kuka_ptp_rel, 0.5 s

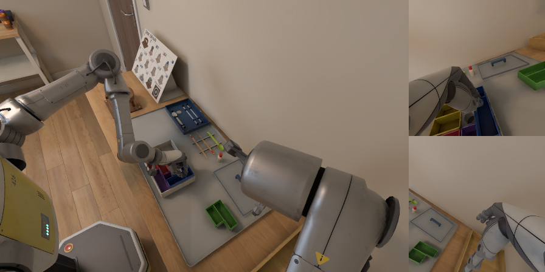R joints 78 71 -29 84 -106 99 -155, 643 -341 388, 0 0 -100, 100 0 0, 104, tips 9 -10 133, 25 112 135, 7 113 135, -11 113 131. L joints 96 41 -113 128 21 -68 145, 574 -25 60, 16 -31 -94, -99 -8 -14, 0, tips 18 -45 134, 18 -57 136, 7 -48 67, -12 -47 60. Torso joints 618. Base. Camera 386 -401 802, 39 52 -76, 84 -54 6

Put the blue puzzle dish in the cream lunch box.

L: PTP_REL {A1 -2.29, A2 -0.96, A3 -0.56, A4 -1.25, A5 -2.26, A6 -0.38, A7 0.39}
L: SET_thumb({thumb_x -4.8, thumb_y 28.8, thumb_z 18.8})
L: SET_index({index_x -6.8, index_y -30.1, index_z 22.0})
